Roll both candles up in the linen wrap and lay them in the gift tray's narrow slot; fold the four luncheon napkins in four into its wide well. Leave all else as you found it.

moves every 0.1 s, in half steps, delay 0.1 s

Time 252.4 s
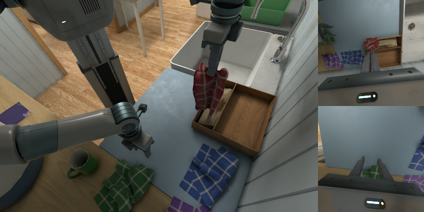C553 R465660309500600500583500445049e388565282 L537595349499600500555501583003e569540429

L609498512
L606498512
L601498511
L595496513e503490518
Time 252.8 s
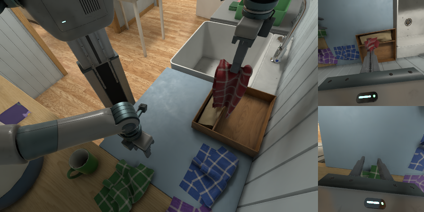C553 R465660309500600500583500445049e388565282 L556596351499600500555501583003e570539435

R497498500 L586498513
L578500514
L569508515500500497500
L562516514
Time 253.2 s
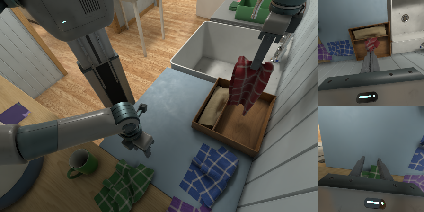C553 R465659309500600500583500445049e388565282 L571596353499600500555501583003e570538439

L558524513
L554530514
L548532515
L532524512
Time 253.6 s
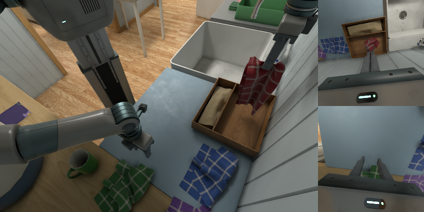C553 R465659309500600500583500445049e388565282 L581600355500600500556500583003e570540440

L515512507
hold
hold
hold
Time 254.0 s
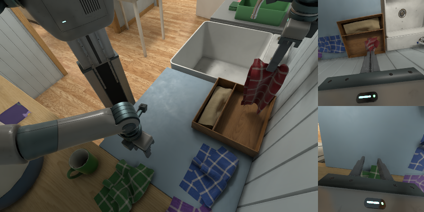C553 R465659309500600500583500445049e388565282 L584603357500600500555500583003e570540441

hold
hold
L496496499
hold
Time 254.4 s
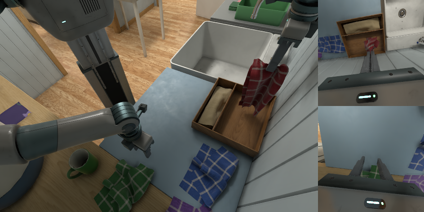C553 R465659309500600500583500445049e388565282 L584603357500600500555500583003e570540441

hold
hold
hold
hold
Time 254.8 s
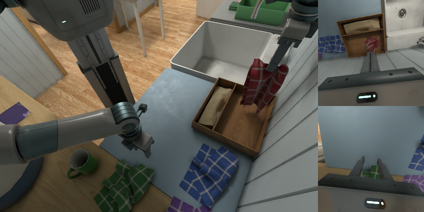C553 R465659309500600500583500445049e388565282 L584603356500600500555500583003e570540441

hold
hold
hold
hold
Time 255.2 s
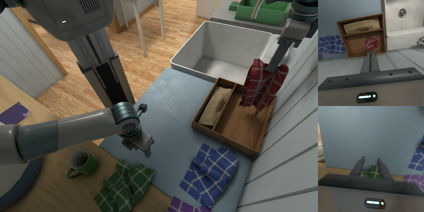C553 R465659309500600500583500445049e388565282 L584603356500600500555500583003e570540441

hold
hold
hold
hold
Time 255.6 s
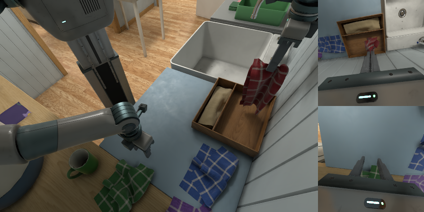C553 R465659309500600500583500445049e388565282 L584603356500600500555500583003e570540441

hold
hold
hold
hold
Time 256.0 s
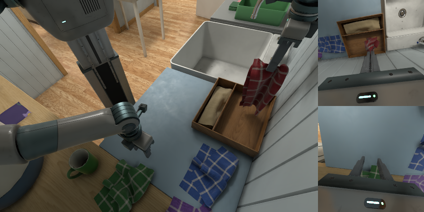C553 R465659309500600500583500445049e388565282 L584603356500600500555500583003e570540441

hold
hold
hold
hold
hold
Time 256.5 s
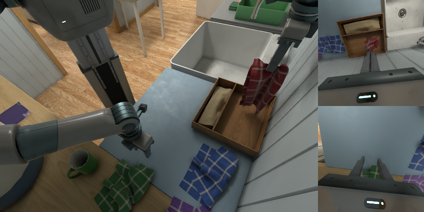C553 R465659309500600500583500445049e388565282 L584603356500600500555500583003e570540441

hold
L508504525
L518512547
L523518556
L518522550
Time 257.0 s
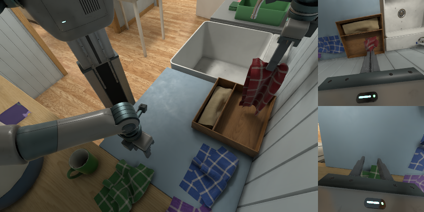C553 R465660308500600500583500445049e388565282 L586604361500600500556500583003e570541446

L510524535
L503526521
L493528502
L488528487e499510483
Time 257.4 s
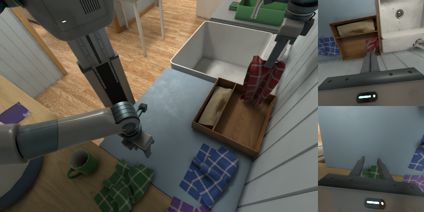C553 R465659309500600500584500445049e388565282 L588609366500600500555500583003e570542450

L478526473e499508470
L473520464
L465514454
L461510448
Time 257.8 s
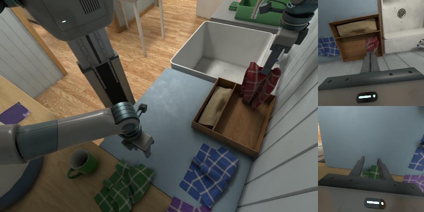C553 R465660309500600500583500445049e388565282 L585614362500600500555500583003e570544445

L459512443
L460512445
L462512449
L462512452
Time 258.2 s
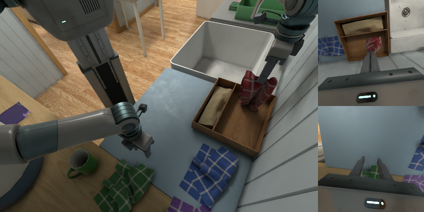C553 R465660309500600500583500445049e388565282 L579616352500600500555500583003e569546436

L465514454
L467514456
L467514456
L468514457
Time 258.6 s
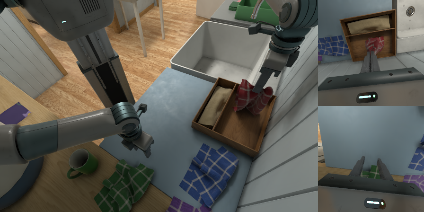C553 R465659309500600500584500445049e388565282 L574619344500600500555500583003e567548429

L469516460
L472514462e490504457
L480510475e492502467
hold
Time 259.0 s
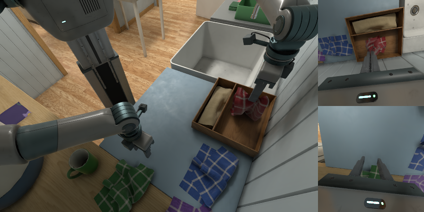C553 R465660309500600500583500445049e388565282 L569622338500600500555500583003e566549423

hold
hold
hold
hold
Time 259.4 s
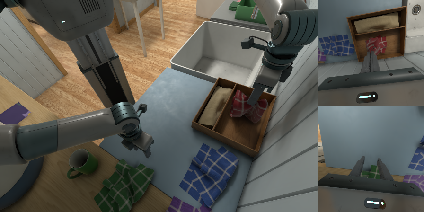C553 R465659309500600500584500445049e388565282 L568622337500600500555500583003e566550422

hold
L484498481
L472500462
L462502449
L461506448
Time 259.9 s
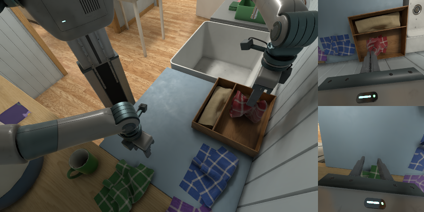C553 R465659309500600500583500445049e388565282 L566622333500600500555500583003e564550417

L465508454
L469512460
L472518465
L476526469
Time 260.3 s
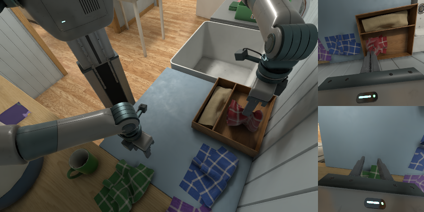C553 R465660309500600500583500445049e388565282 L561624325500600500555500583003e561552410

L479538472
L481548476
L481560479
L485564484
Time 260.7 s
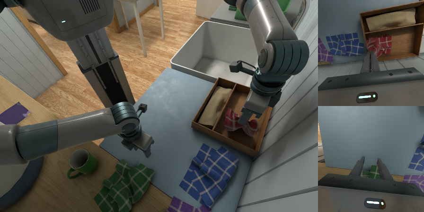C553 R465659309500600500584500445049e388565282 L558631320500600500555500583003e558557405

L491548489
L495524496
hold
hold
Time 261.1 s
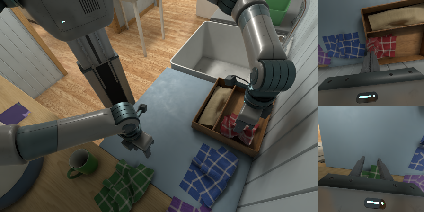C553 R465660309500600500583500445049e388565282 L556639318500600500555500583003e556560403

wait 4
L499496502
hold
hold
L500516503e495504490
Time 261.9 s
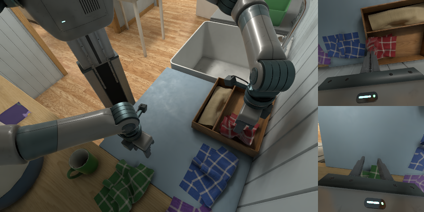C553 R465659309500600500583500445049e388565282 L556639318500600500555500583003e557560403

L503532505
L511538515
L517530526
L527522539
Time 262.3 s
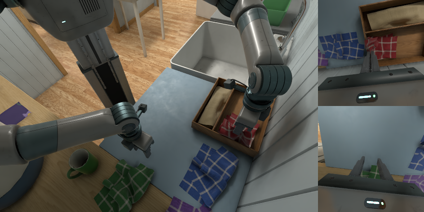C553 R465660308500600500583500445049e388565282 L558644320500600500555500583003e557562404

L532518546
L533518547
L530518542
L529522540
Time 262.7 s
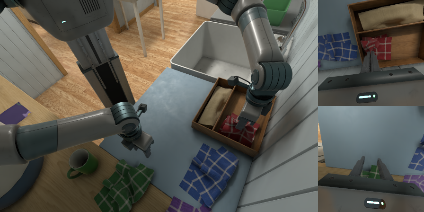C553 R465659309500600500583500445049e388565282 L564648327500600500555500583003e559563411

L527524536
L529526540
L530526542
L526530541
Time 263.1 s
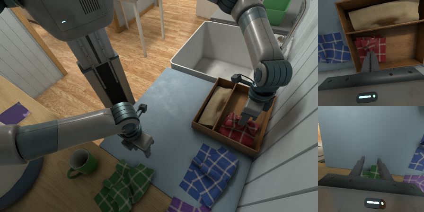C553 R465660309500600500583500445049e388565282 L569653334500600500555500583003e560565417

L524534534e501508514
L513536522
L506536511
L499532504
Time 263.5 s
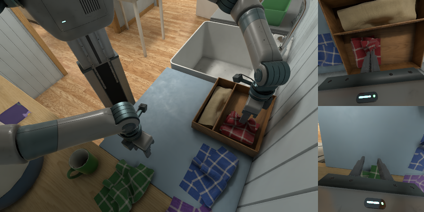C553 R465659309500600500583500445049e388565282 L572659338500600500555500583003e560566419

L494528498
L491522492
L489516488
hold
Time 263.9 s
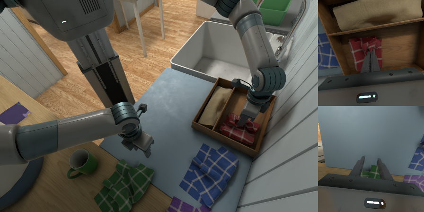C553 R465659309500600500583500445049e388565282 L572664337500600500555500583003e559569417

hold
hold
hold
hold
hold
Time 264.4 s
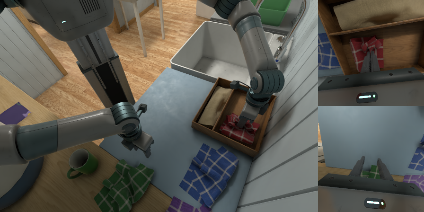C553 R465659309500600500583500445049e388565282 L571664336500600500555500583003e558569417

L496502499
L495506496
L494508495
L494506498500500500505
hold
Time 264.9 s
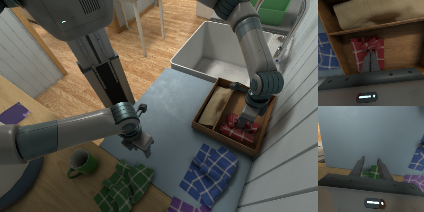C553 R465659309500600500583500445049e388565282 L571666336500600500555500583006e558570416

L499500502500500500505
L499500504
L500500506500500500505
L502498507
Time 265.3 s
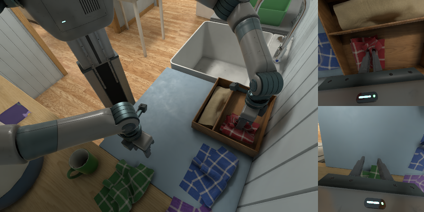C553 R465659309500600500583500445049e388565282 L571666336500600500555500583016e558570416

L502498507500500500505
L502498510
L502498510500500500506
L504498511
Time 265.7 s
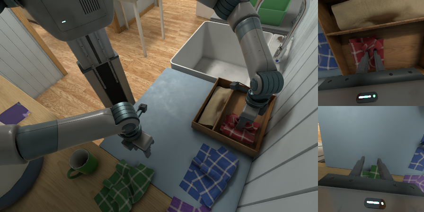C553 R465659309500600500583500445049e388565282 L572666337500600500555500583027e558570417

L505498510500500500505
L505498510
L503498508500500500505
L503498508
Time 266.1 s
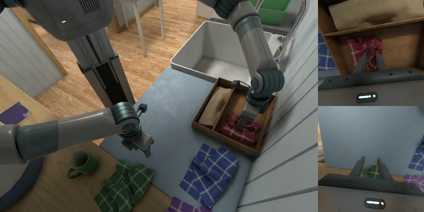C553 R465659309500600500583500445049e388565282 L573666339500600500555500583037e559570418

L502498507500500500506
hold
L499498504
hold
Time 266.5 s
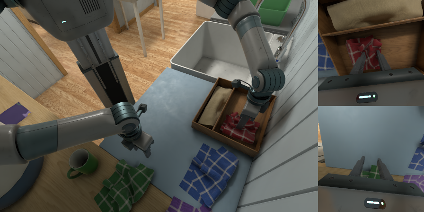C553 R465659309500600500583500445049e388565282 L573666339500600500555500583043e559570419

hold
hold
L495470503
L492444506
L489422506
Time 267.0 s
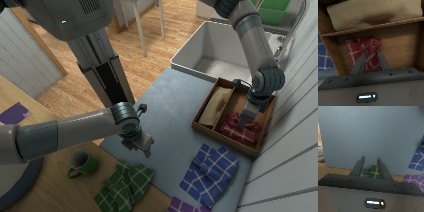C553 R465660309500600500583500445049e388565282 L573664340500600500555500583043e560568421

L487418510
L487416510e518458513
L486420507
L489442506
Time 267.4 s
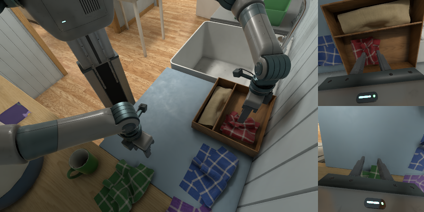C553 R465659309500600500584500445049e388565282 L572652341500600500555500583043e562563424

hold
hold
hold
hold
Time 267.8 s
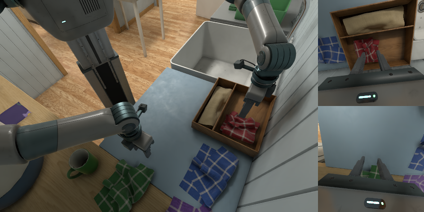C553 R465659309500600500583500445049e388565282 L571645342500600500555500583043e564560425

L490524494
L482548487
L476566485
L479566485
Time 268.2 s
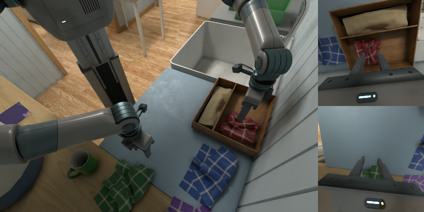C553 R465659309500600500583500445049e388565282 L569652340499600500555500583043e562563423

L482560490
L488550492
L493542496
L496534499
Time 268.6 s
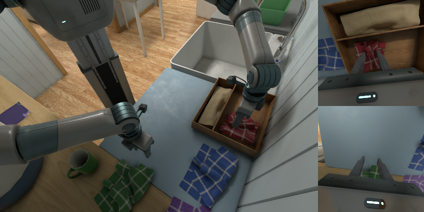C553 R465659309500600500584500445049e388565282 L567661338499600500555500583043e560568420

L496528502
L496520502498500499504
L497510500
L499504502498500499505
